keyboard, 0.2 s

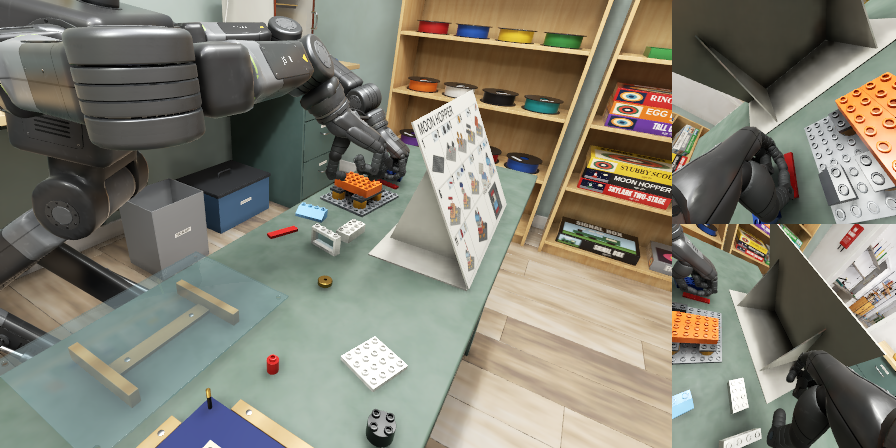R 60 276 658, 1 100 -1, 99 0 17, 24, tips 17 19 106, 16 74 108, 6 43 74, -10 40 66, -22 39 59. L 173 399 982, 0 100 0, -88 0 47, 0, tips 17 -39 106, 19 -51 108, 6 -44 68, -10 -41 61, -21 -40 55. Base. Camera 1173, 4 49 87, 100 -8 0

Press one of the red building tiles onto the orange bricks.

R> x1 L> f9
